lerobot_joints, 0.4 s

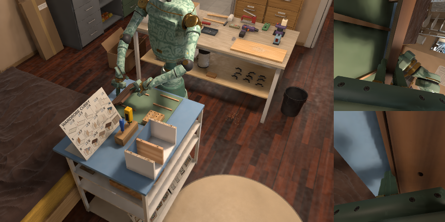R joints 48 9 -72 49 54 -60 48, 546 -92 26, 33 8 -94, -25 97 0, 0. L joints 54 30 -82 69 -73 37 7, 512 54 132, 20 -77 -61, 14 -59 79, 16. Torso joints 451. Base. Camera 1626 1404 1562, -54 -48 -69, -67 75 0
{"right_j1.pos": 47.8, "right_j2.pos": 8.7, "right_j3.pos": -71.5, "right_j4.pos": 48.6, "right_j5.pos": 54.2, "right_j6.pos": -59.8, "right_j7.pos": 47.9, "right_grip.pos": 0, "left_j1.pos": 53.5, "left_j2.pos": 29.7, "left_j3.pos": -82.2, "left_j4.pos": 68.7, "left_j5.pos": -72.5, "left_j6.pos": 36.7, "left_j7.pos": 7.2, "left_grip.pos": 14, "t1.pos": 450.6, "forward.pos": 0.0, "left.pos": 0.0, "turn_left.pos": 0.0}

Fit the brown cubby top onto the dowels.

{"right_j1.pos": 50.2, "right_j2.pos": 16.2, "right_j3.pos": -71.4, "right_j4.pos": 62.2, "right_j5.pos": 59.5, "right_j6.pos": -68.5, "right_j7.pos": 51.9, "right_grip.pos": 0, "left_j1.pos": 62.1, "left_j2.pos": 33.3, "left_j3.pos": -87.4, "left_j4.pos": 76.7, "left_j5.pos": -77.1, "left_j6.pos": 41.9, "left_j7.pos": 12.7, "left_grip.pos": 0, "t1.pos": 450.4, "forward.pos": -0.1, "left.pos": 0.1, "turn_left.pos": 0.0}
